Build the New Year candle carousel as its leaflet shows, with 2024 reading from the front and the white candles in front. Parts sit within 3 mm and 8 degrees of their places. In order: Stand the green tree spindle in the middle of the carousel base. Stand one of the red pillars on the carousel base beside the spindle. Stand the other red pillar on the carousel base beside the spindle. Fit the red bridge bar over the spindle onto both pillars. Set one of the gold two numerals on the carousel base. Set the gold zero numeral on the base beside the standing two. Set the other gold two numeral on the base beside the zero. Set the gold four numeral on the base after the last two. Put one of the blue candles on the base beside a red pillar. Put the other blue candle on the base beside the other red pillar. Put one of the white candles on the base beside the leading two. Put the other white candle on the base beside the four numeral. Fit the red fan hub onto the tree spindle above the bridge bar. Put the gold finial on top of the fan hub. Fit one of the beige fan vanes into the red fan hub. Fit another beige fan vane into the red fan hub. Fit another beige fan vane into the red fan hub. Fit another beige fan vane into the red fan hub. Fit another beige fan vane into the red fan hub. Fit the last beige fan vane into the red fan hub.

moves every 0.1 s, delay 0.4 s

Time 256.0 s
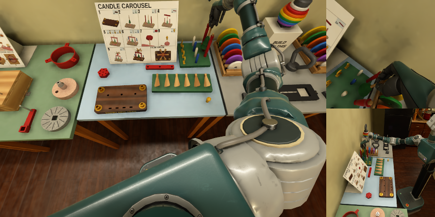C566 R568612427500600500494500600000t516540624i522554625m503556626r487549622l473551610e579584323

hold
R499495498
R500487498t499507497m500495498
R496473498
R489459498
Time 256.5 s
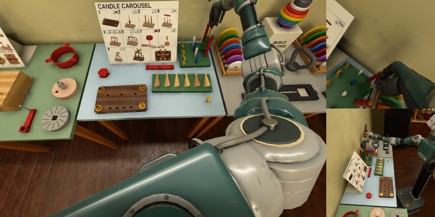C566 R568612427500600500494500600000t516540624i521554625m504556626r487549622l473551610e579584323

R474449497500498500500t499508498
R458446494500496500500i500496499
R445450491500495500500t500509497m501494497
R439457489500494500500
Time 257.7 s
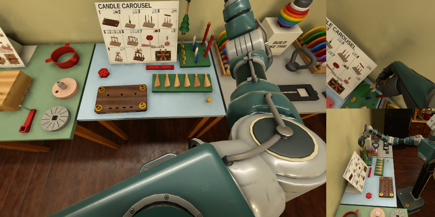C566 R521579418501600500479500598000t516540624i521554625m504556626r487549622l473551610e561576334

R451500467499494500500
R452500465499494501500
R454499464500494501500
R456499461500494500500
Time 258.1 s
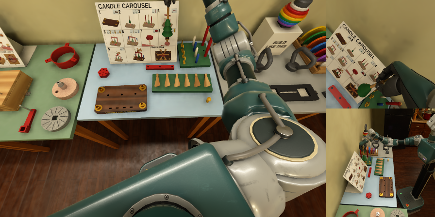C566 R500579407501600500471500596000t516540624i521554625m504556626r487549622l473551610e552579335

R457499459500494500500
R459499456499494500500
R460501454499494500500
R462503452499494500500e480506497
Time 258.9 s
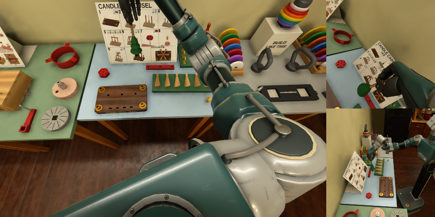C566 R464580375500600499455501589000t516540624i521554625m504556626r487549622l473551610e534585334

R476542453500495500500
R484531466500497500500
R491518481
R496508492
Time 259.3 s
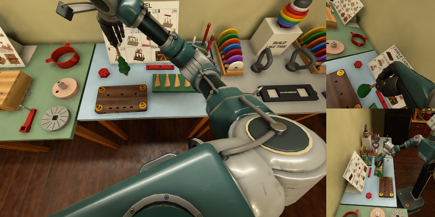C566 R452593356501600499449501586000t515540624i521554625m504555626r487549622l473551610e529597328

hold
hold
hold
hold
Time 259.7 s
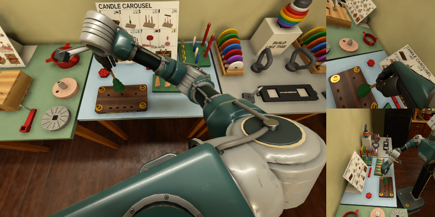C566 R446605345501600499445501584000t515540624i521553625m503555626r487549622l473551610e527603324

hold
hold
hold
hold
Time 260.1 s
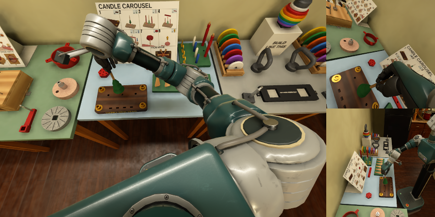C566 R446605344501600499445501584000t515540624i521553625m503555626r487549622l473551610e527603324

hold
R500500499
hold
hold
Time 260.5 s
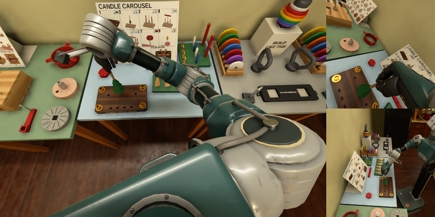C566 R446605345501600499445501584000t515540624i521553625m503555626r487549622l473551610e527603324

hold
hold
Rm501492496
hold
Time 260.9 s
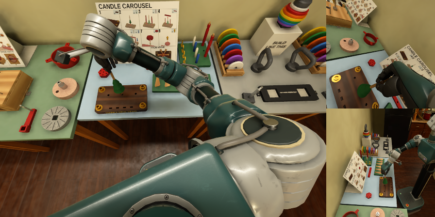C566 R446605345501600499445501584000t515540624i521553625m503555626r487549622l473551610e528603324

hold
R499503497502500500500
R498506496504499500500
R498507495505499500500
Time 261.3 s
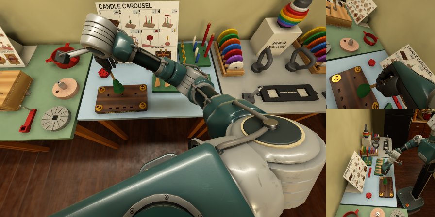C566 R446605345501600499445501584000t515540624i521553625m503555626r487549622l473551610e528603324

R498506495504500501500
R499504497
R499502498501500500500
hold
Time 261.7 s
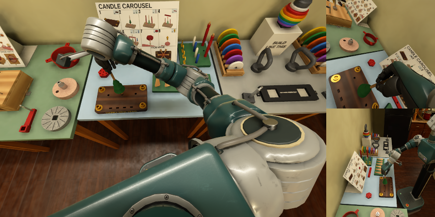C566 R445606344501600503445498583000t515540624i521553625m503555626r487549622l473551610e528604323

hold
hold
R499501499
R499503500
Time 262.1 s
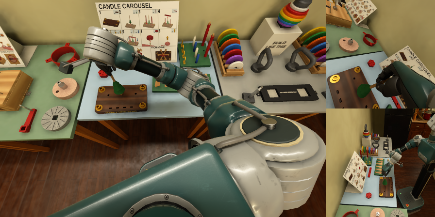C566 R445608344500600506445495583000t515540624i521553625m503555626r487549622l473551610e529605323

R499505500
R500505499
hold
hold
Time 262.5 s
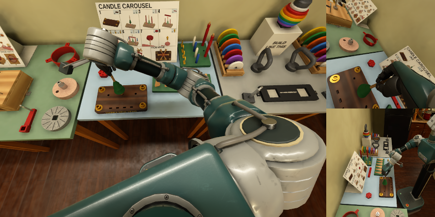C566 R445609344500600506445495583000t515540624i521553625m503555626r487549622l473551610e529605323

R499500499
hold
hold
hold
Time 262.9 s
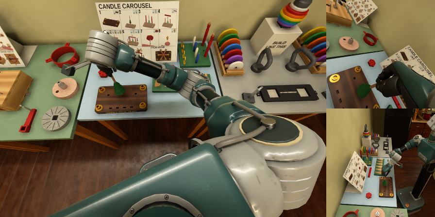C566 R445610344500600506445495583000t515540624i521553625m503555626r487549622l473551610e530605322

R500501498
R500504498
R500505499
R500505499
hold
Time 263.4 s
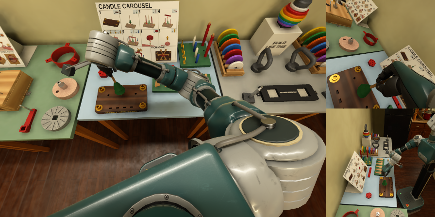C566 R445610344500600506445495583000t515540624i521553625m503555626r487549622l473551610e530606322

hold
hold
Rt499506498i499498499m501495498
Rt500502499i500499499m500498499
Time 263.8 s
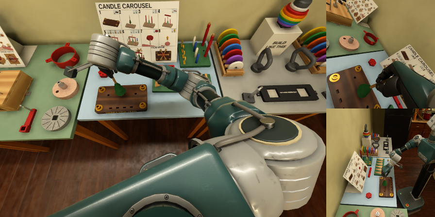C566 R445612344500600506445495583000t515540624i521553625m503555625r487549622l473551610e531607322

Rt500499500i500501500m500501500r500501500l500501500
Rt500499500i500501500m500501500r500502500l500502500
Rt500498500i500502500m500502500r500503500l500503500
Rt500498500i500503500m500502500r500503500l500503500
Rt500494500i500507501m500506500r500507500l500506500
Rr500508499l500511500
Rr500509500l499509500
Rm501500500l500506500
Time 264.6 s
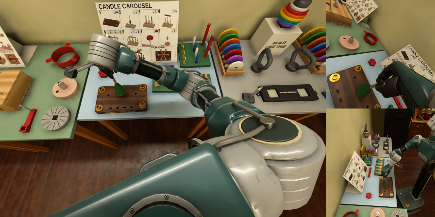C566 R445612344500600506445495583003t515538624i521555625m503557626r487552622l473553610e531607321

hold
hold
R499491499
R499480499t500497501i500503500m500502500r500502500l500502500
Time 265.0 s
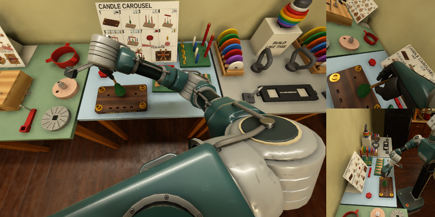C566 R445612344500600506445495583015t515532624i521561626m503563626r487562622l472564610e531607321

R499465499t500494501i500506500m500506500r500505500l500505500
R502456499t500495500
R510457504501501500500
R520467510500503500500e507482513
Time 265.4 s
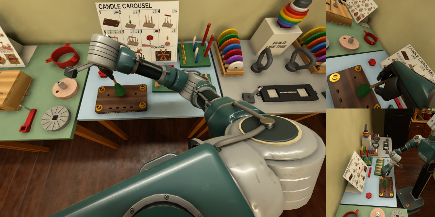C566 R445609344500600506445495583016t515531624i521562626m504562626r487563622l473565610e529605322

R536482520500505500500e532483514
R547493527500506500500e549487511
R554499530500506500500e554494503
R555500530499507500500e551499497
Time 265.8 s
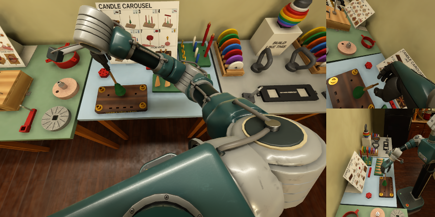C566 R449593346500600506446495584026t515527624i521567626m504568626r487568622l473569610e527597328

R555500530499507500500e550499494
R555500531500507500500
R555500531500507500500
R555500531500507500500
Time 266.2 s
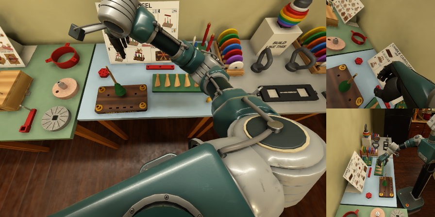C566 R470591358500600505454495589026t515526624i521567626m504568626r487568622l473569610e547594329

R555500531500507500500
R555500531500507500500
R555500530500507500500
R555499531500507500500
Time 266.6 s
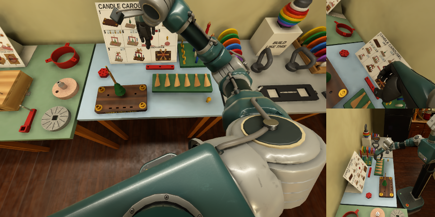C566 R490591370500600505462496592026t515526624i521567626m504568626r487568622l473569610e566592325

R555499531500507500500
R555499531500507500500
R555500531500507500500
R555501531500507500500e513494492
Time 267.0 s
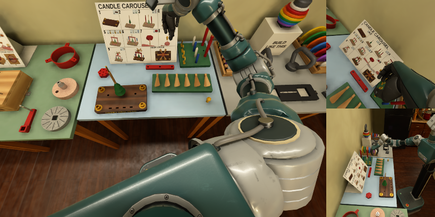C566 R514591383500600504471496596026t515526624i521567626m504568626r487568622l473569610e580589320

R555507531501507500500
R554516530501507500500
R553530529500507500500
R549541527500506500500
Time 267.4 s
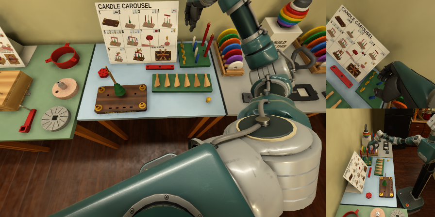C566 R540591398500600503482497598026t515526624i521567626m504568626r487568622l473569610e588585316

R537538520501505500500
R523527512501503499500
R510513505
hold
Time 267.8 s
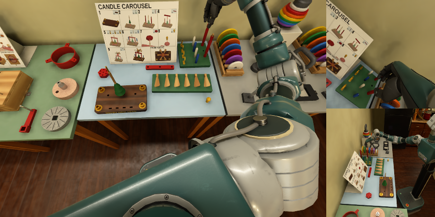C566 R559600409499600503490497599026t515526624i521567626m504568626r487568622l473569610e591586313

hold
R499499498
R499500498500501500500
hold
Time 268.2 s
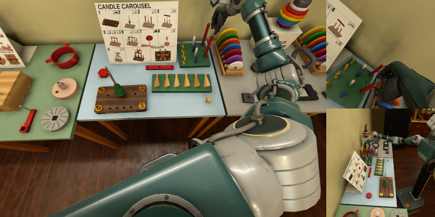C566 R568610414500600503494497600026t515526624i521567626m504568626r487568622l473569610e591587312

R499499499
hold
hold
hold
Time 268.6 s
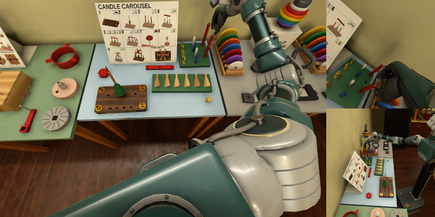C566 R568610414500600503495497600026t515526624i521567626m504568626r487568622l473569610e591587312

hold
hold
hold
hold
R499498498
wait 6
R499504499500499500500
R499510499
R499520499
R500527499
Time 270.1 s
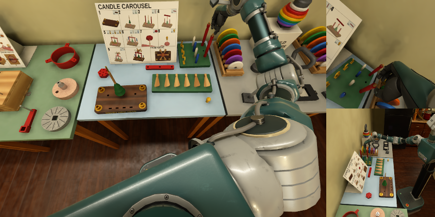C566 R568610414500600503495497600026t515526624i521567626m504568626r487568622l473569610e591587312

R499532498
R499530498t500504500i500496500m500496500r500497500l500497500
R499524498i500498499m500498499r500495500l500495500
R500516498t500508499i500496499m500497499
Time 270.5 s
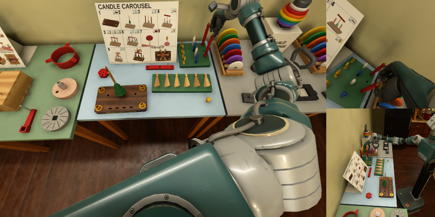C566 R568617415500600503494497600026t515526624i521567626m504568626r487568622l473569610e590590311

Rt500501500i500499500m500499500
R500501498t500503499i500498500m500498500
Rt500499500i500500501
Rt500503500i500496500m500495500r500495500l500495500
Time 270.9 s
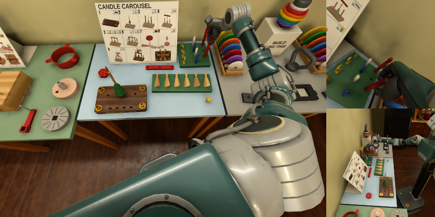C566 R568628415500600503494497600019t515531624i521564625m504565625r487563622l473565610e589594309

Ri500495500
Ri500494500m500495500
R499499499t500502499i500499499m500500499r500497500l500497500
Rt500507498i500498499m500500499
hold
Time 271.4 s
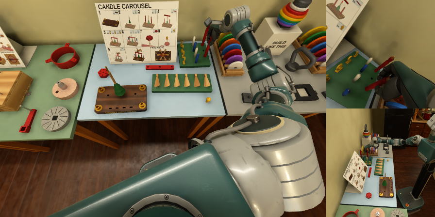C566 R568628415500600503494497600013t515533624i521562626m504561625r487560622l472562610e589594309

Ri499496499m500498499r500498500l500499500
Rt501505499m500497499
hold
hold
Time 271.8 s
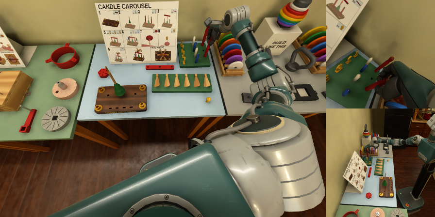C566 R568628415500600503494497600011t515534624i522561626m504561625r487556622l472558610e589594309

hold
hold
R500490498
R498479498
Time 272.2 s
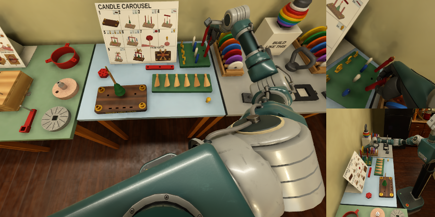C566 R568628415500600503494497600011t515534624i521560625m504561625r487555622l472557610e589594309

R491462499
R479451499500499500500
R461444499500498500500
R445446498500497500500
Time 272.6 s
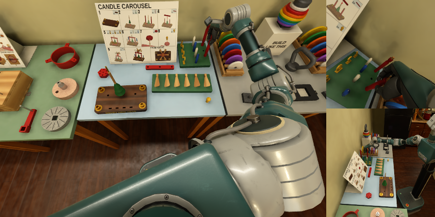C566 R568625415500600503494497600011t515534624i521560625m504560625r487555622l472557610e590593309

R435458496500497500500
R434471494500497500500
R435486491500497500500
R436494489500497500500
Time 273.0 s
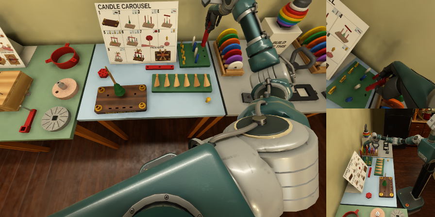C566 R554604415500600503492497600011t515534624i521560625m504560625r487555622l472557610e584588317

R437499486500497500500
R437499483500497500500
R439500480500497500500
R441499478500497501500t500506498m500498500e470504508
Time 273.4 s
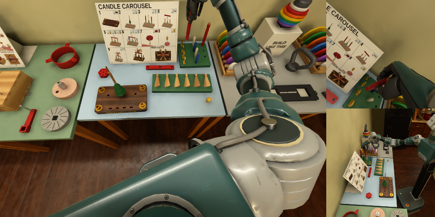C566 R524597411500600503487497599011t515534624i521560625m504560625r487555622l472557610e571588325

R443499476500497501500e471503507
R444499474500497500500
R444499471500497500500
R445498469500497500500
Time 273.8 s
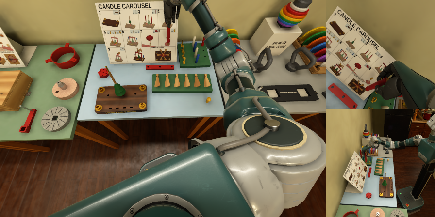C566 R499597404499600503483497599011t515534624i521560625m504561625r487555622l472557610e558591329

R447499466500497500500
R449500464499497500500
R450499462499497500500
R451499459500497500500
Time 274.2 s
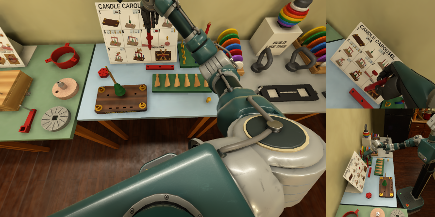C566 R479596394499600503480497598011t515534624i521560625m504561626r487555622l472557610e545592331

R452500456500497500500
R454504454500497500500e470501495
R455517451500496500500e482494500
R456532449500496500500e491488505
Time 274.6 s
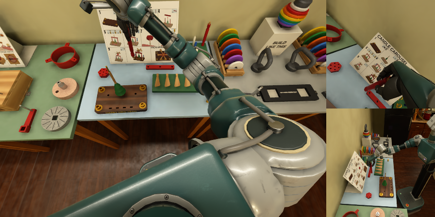C566 R458596379499600503475497597011t515534624i521560625m504561626r487555622l472557610e530594330

R459545448e490492502
R463549450499498500500e483506492
R472542460499498500500e483515487
R482528473
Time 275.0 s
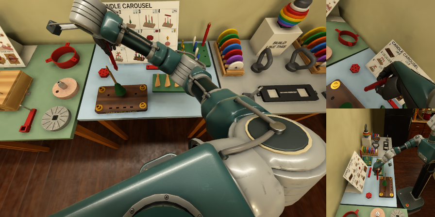C566 R438605357499600503470497595011t515534624i521560625m504561626r487555622l472557610e522592329

R492513487
R497504495
hold
hold
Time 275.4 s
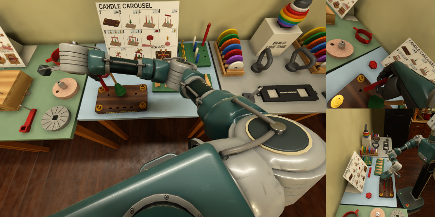C566 R427621343500600503468497595011t515534624i521560625m504561626r487555622l472557610e516596326

hold
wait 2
R500500499
hold
Rm501497498
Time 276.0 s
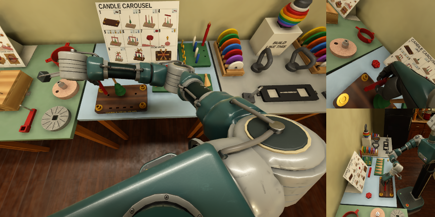C566 R427621343499600502468498595011t515534624i521560625m504561626r487555622l472557610e515597325

hold
hold
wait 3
R499503500
R499507501
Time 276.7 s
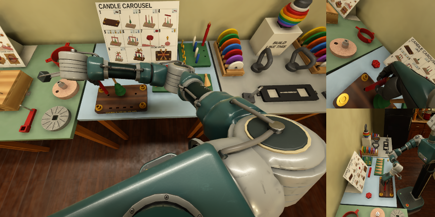C566 R427621343499600502468498595011t515534624i521560625m504561625r487555622l472557610e515597325

R499508501
R499506500
R499505500
R499505499
hold
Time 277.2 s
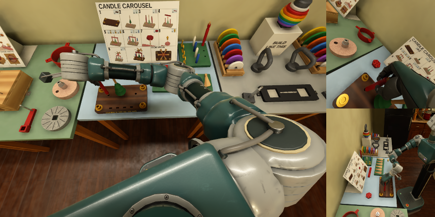C566 R427624344499600502468498595011t515534624i521560625m504561625r487555622l472557610e515598325

hold
R500500499
hold
hold
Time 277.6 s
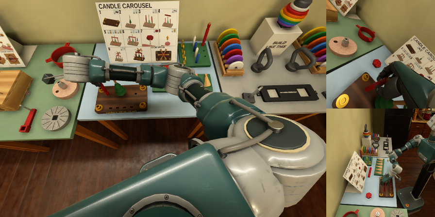C566 R427626344499600502468498595011t515534624i521560625m504561625r487555622l472557610e516598324

hold
R500502498
R500504497501500500500
R500505497
R500504498501500501500
R500503498
hold
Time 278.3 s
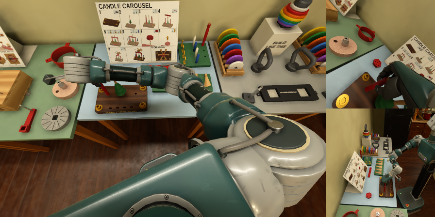C566 R427627344499600503468497595011t515534624i521560625m504561625r487555622l472557610e516599324

hold
hold
Rt500503500i500498500m500499500
Rt500499500i500499500m500500501
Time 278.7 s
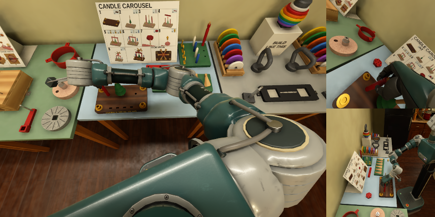C566 R427628343498600504468496595011t515534624i521560625m504561625r487555622l472557610e517600324

Ri500501500m500501500r500501500l500501500
Rt500499500i500502500m500502500r500502500l500502500
Rt500498500i500503500m500502499r500503500l500503500
Rt500497500i500503500m500503500r500503500l500503500
Ri500503500m500502500r500503500l500503500
Rm500501500r500508500l500507500
hold
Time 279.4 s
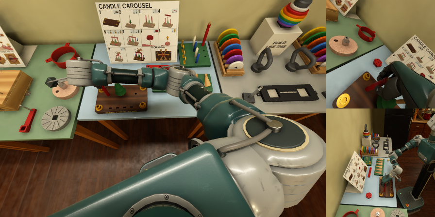C566 R427628343499600503468496595016t515532624i521563626m504563625r487557622l472560610e517600323

Rt500499500
hold
hold
R500491499
